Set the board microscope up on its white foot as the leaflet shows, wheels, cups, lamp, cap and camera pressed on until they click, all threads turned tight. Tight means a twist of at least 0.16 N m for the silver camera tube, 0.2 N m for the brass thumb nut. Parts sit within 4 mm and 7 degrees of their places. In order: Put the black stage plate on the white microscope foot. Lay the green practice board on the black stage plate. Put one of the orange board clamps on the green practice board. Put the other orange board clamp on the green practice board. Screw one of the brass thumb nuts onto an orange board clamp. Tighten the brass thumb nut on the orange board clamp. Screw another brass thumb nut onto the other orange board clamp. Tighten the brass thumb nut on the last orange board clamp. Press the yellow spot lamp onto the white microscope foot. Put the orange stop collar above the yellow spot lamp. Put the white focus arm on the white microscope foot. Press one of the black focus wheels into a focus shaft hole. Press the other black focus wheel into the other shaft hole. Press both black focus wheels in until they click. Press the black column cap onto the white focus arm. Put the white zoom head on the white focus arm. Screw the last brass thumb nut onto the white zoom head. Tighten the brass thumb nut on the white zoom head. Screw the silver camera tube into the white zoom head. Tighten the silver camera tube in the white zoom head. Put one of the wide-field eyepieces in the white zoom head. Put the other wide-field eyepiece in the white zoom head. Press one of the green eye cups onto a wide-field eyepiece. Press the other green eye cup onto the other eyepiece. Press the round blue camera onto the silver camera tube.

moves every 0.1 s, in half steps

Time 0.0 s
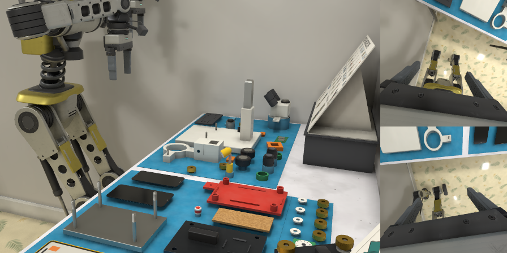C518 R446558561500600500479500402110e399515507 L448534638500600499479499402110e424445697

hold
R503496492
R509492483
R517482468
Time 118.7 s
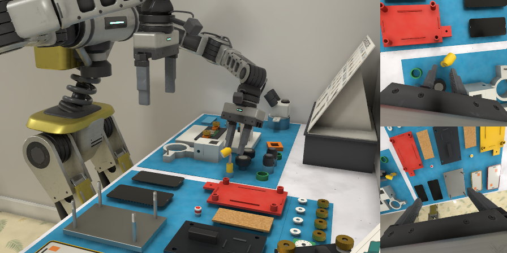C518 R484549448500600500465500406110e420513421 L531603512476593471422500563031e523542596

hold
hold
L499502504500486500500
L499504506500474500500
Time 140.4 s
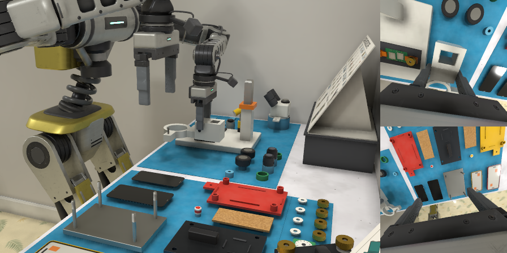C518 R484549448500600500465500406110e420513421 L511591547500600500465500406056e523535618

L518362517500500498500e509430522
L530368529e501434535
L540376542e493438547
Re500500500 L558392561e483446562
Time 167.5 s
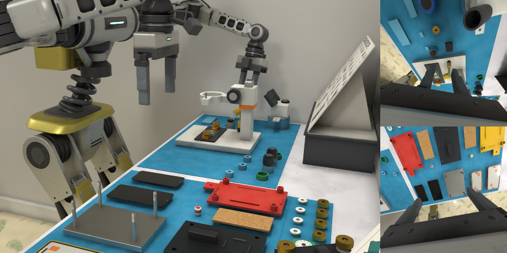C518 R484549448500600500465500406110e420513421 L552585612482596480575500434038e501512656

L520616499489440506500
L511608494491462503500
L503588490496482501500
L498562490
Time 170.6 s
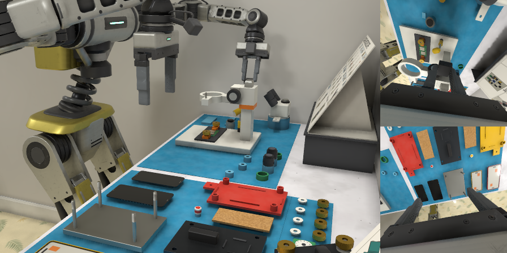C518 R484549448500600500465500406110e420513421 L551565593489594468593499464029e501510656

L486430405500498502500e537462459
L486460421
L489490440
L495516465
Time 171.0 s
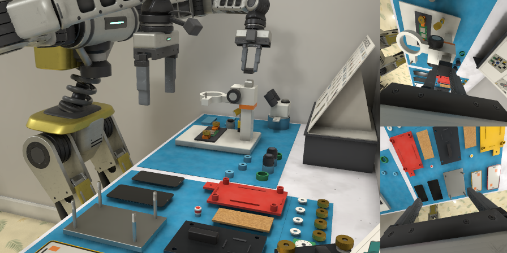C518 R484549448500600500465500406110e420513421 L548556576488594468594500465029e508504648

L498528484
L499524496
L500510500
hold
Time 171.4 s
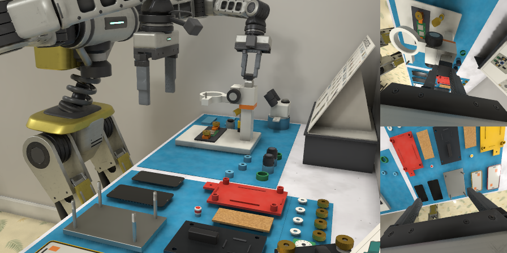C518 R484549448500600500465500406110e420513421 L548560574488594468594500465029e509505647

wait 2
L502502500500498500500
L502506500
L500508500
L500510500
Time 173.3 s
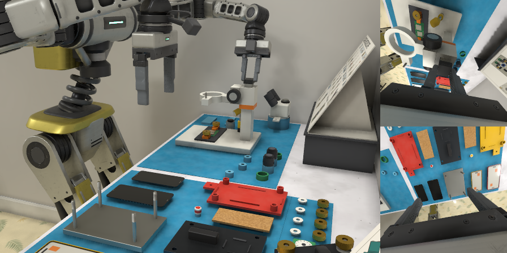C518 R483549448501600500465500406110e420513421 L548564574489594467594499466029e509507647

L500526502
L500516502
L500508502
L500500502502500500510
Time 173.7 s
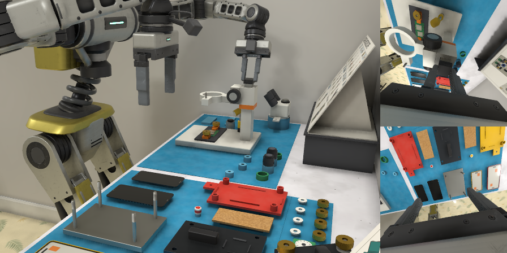C518 R484549448500600500465500407110e420513421 L548564574489594467594499466029e509507647

hold
hold
L500498500
L502494500
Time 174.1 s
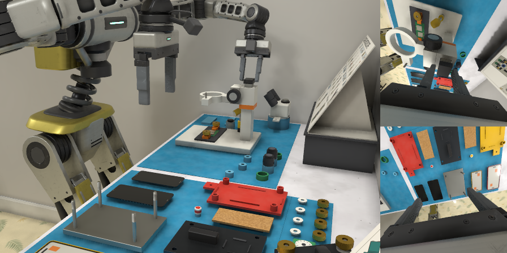C518 R484549448500600500465500406110e420513421 L548563574488594468594500466039e509507647

L503478507
L508462517e493486505
L523460538502500498500e491484507
L540474557506500499500
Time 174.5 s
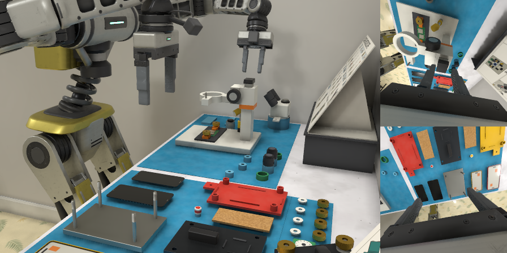C518 R484549448500600500465500406110e420513421 L552556580489594469594500466039e508505648

L559506580513500496500
L573534596517500492500
L576556602521500493500
L576566600524500491500e515506484
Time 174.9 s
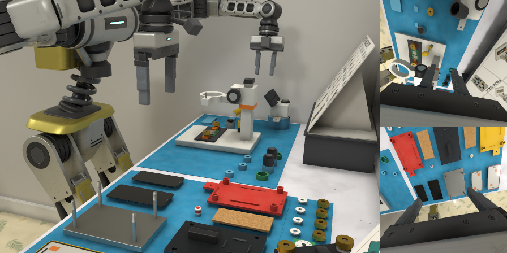C518 R484549448500600500465500406110e420513421 L566564600493598481594500466039e508506648

L576568600524500489500
L578564601524500489500
L576558600521500493500
L573548594517500494500
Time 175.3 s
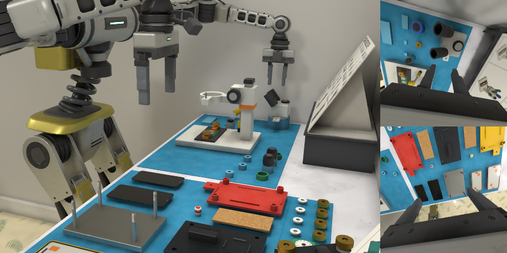C518 R484549448500600500465500406110e420513421 L582577621498600496594501466039e513510642

L554546569511500496500
L533552539505500497540
L516554517501500496540
L505546505500500498540
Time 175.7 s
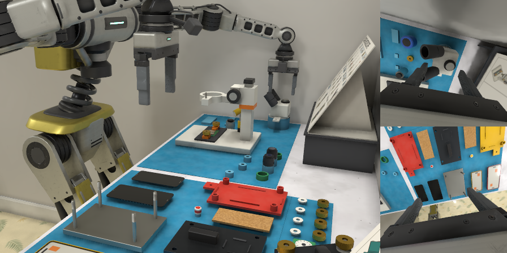C518 R484549448500600500465500406110e420513421 L588587629500600499594500466084e518516636

L502528500
hold
hold
hold
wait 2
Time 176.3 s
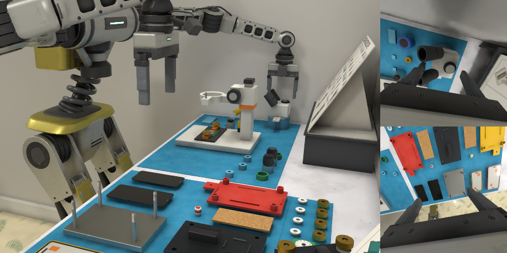C518 R484549448500600500465500406110e420513421 L588589629500600500594500466084e518518635

L500512500
L502524502500502500500
L502536502
L500540500e506514487
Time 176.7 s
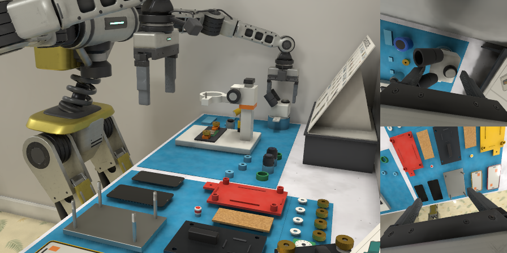C518 R484549448500600500465500406110e420513421 L589595629500600500594500465084e519520634

L500538500
L500530500
L500520500
L500510500500500500474
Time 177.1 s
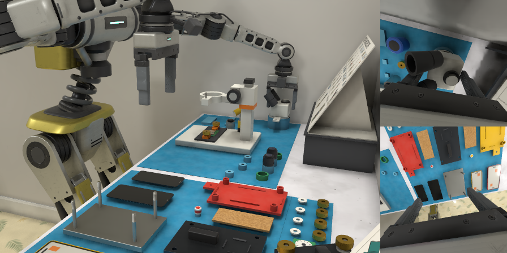C518 R484549448500600500465500406110e420513421 L589600629500600500594500465084e520523631

hold
hold
hold
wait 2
L500476500
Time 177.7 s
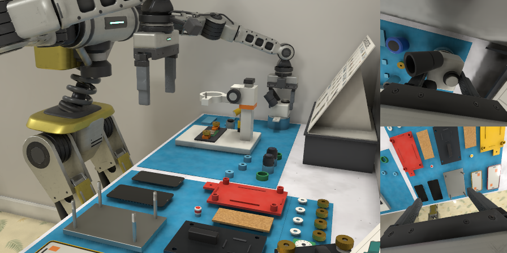C518 R484549448500600500465500406110e420513421 L589601629500600500594500465067e520523631

L500450500
L500418500
L495392495
L482376487
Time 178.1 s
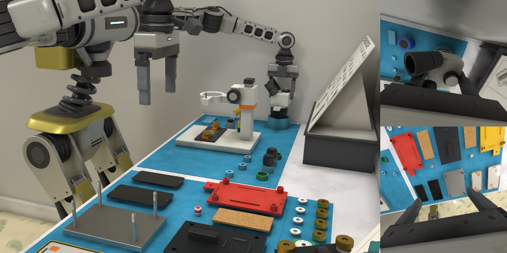C518 R484549448500600500465500406110e420513421 L588587629500600500594500465067e518516636

L465372477e465436547
L441382463e455444554
L421398450500500500500e449460557
L402420439e449480555
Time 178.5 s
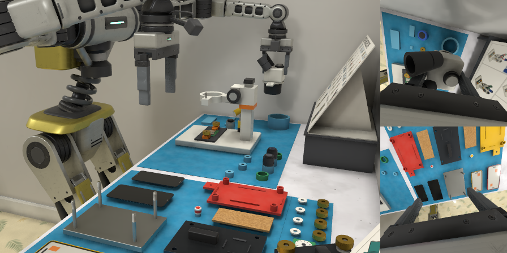C518 R484549448500600500465500406110e420513421 L577564622500600500594500465067e509505647

L393434431e452490547
L389446429500500500500e460494536
L388452426e468494527
L386456426
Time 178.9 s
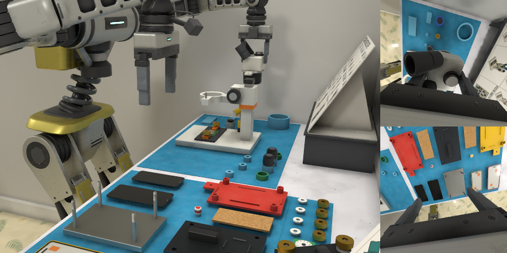C518 R484549448500600500465500406110e420513421 L554553608501600500594499465067e500504656

L384458426
L384468426498500500500
L387482428
L404510439
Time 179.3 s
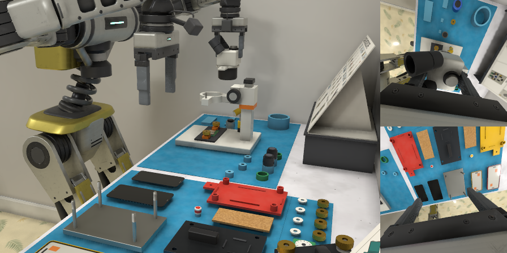C518 R484549448500600500465500406110e420513421 L530547592502600500594498466067e498503657

L426534452e510490489
L456546471
L482540487
L495524495
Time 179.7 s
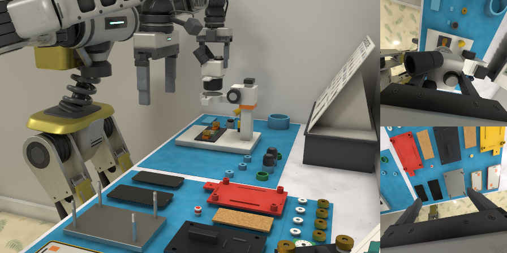C518 R484549448500600500465500406110e420513421 L520556586502600499594498465067e500502656

hold
hold
hold
hold
L502494498 B498500500
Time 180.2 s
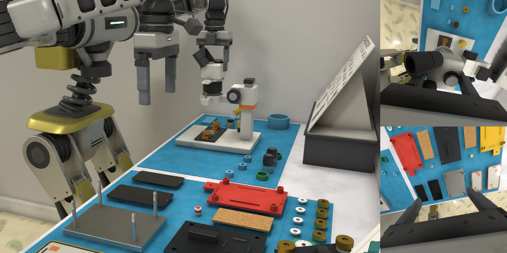C518 R484549448500600500465500406110e420513421 L520557586501600499594499465067e500503655

L509494495 B496500500
L513494494 B492500500
L519494493 B490500500
L522494491 B487500500
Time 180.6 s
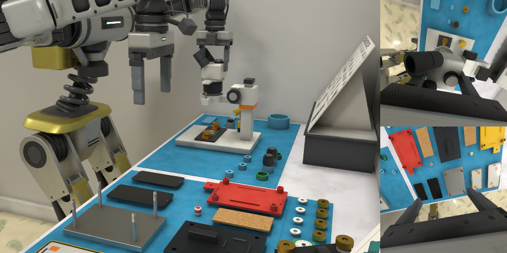C518 R481549449500600500465500406110e417513422 L520557585501600499594499465067e499502655

L524494489 B486500500
L524494487 B485500500
L526494490 B486500500
L524494489 B487500500
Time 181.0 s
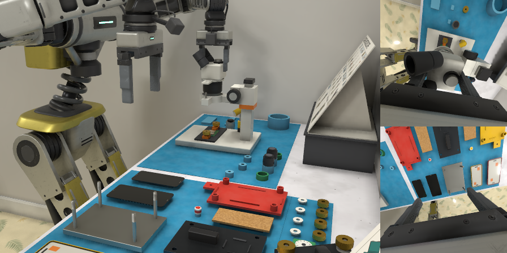C518 R475549452500600500465500406110e411513424 L520557586501600499594499465067e496501654

L522494491 B489500500
L515494492 B491500500
L511494496 B494500500
hold
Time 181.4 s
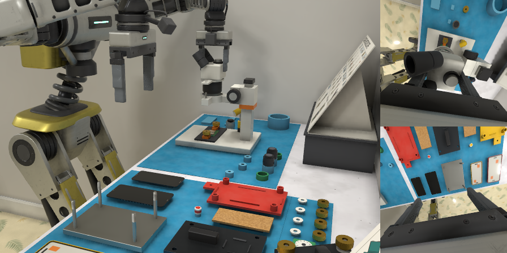C518 R472549453500600500465500406110e408513426 L520557585501600499594499465067e494500653

hold
hold
L500492500
hold
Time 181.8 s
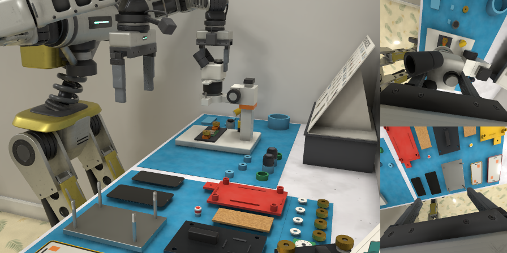C518 R472549453500600500465500406110e408513426 L520557585501600499594499465067e494500653

hold
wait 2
Le502508500
Le504520503
hold
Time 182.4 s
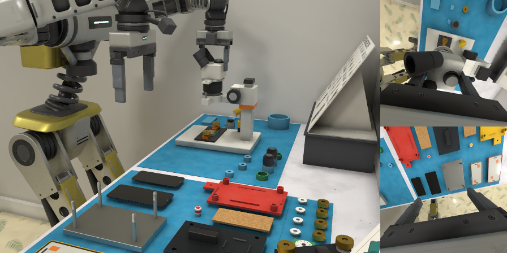C518 R472549453500600500465500406110e408513426 L520557585501600499594499465067e495502653

hold
hold
hold
L498498498
L498500498
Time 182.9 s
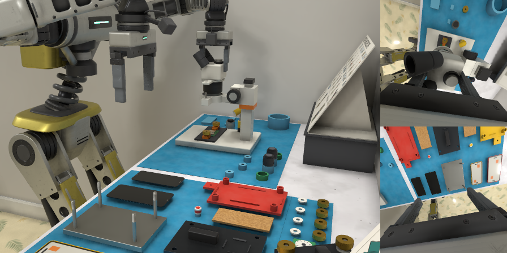C518 R472549453500600500465500406110e408513426 L520558585501600499594499465067e495503653

L498502500
L498504500
L498506500
L500504500
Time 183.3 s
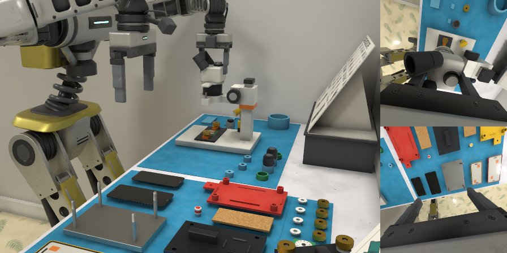C518 R472549453500600500465500406110e408513426 L520560585501600499594499465067e495504653

L500504500
L500504500
L498504500
L498504500
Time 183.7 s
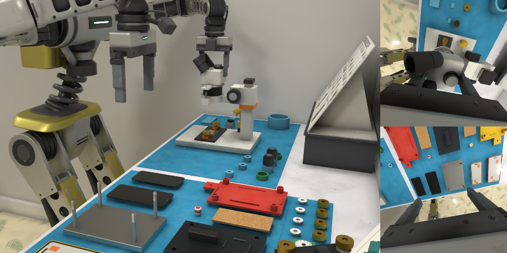C518 R472549453500600500465500406110e408513426 L520562585501600499594499465067e495504653

L498504500
L500506500
L500506500
L500504500
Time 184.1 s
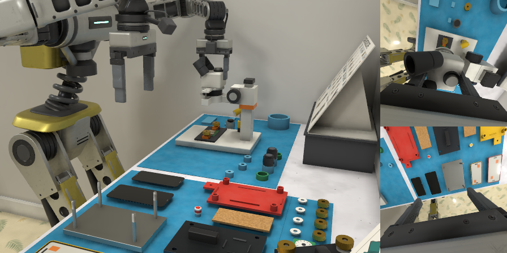C518 R472549453500600500465500406110e408513426 L520564585501600499594499465067e495505653

L498504500
L498504500
L498504500
L500504498
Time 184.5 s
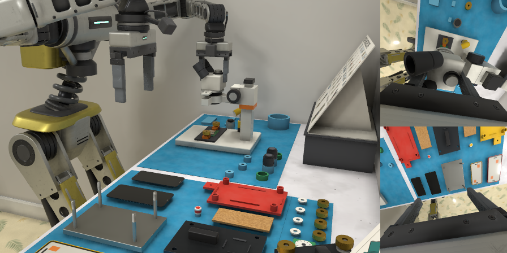C518 R472549453500600500465500406110e408513426 L520566585501600499594499465067e496506653

L500504498
L500504500
L498504500
L498502500
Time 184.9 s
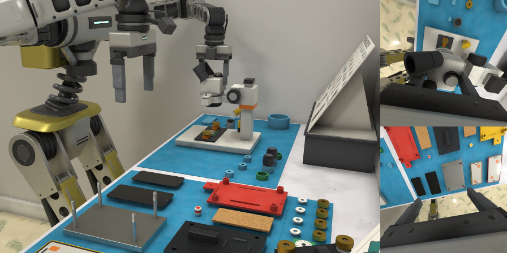C518 R472549453500600500465500406110e408513426 L520569585501600499594499465067e496507653

L500498500
L500496500
hold
hold
L498500500500500500510
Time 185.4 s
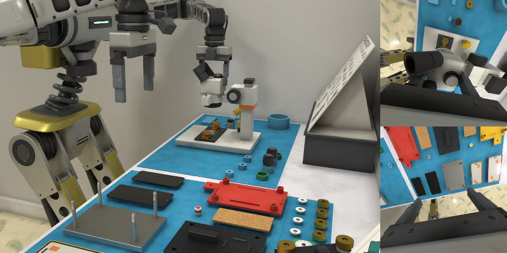C518 R472549453500600500465500406110e408513426 L520569585501600499594499465067e496507653

hold
hold
hold
L500496500
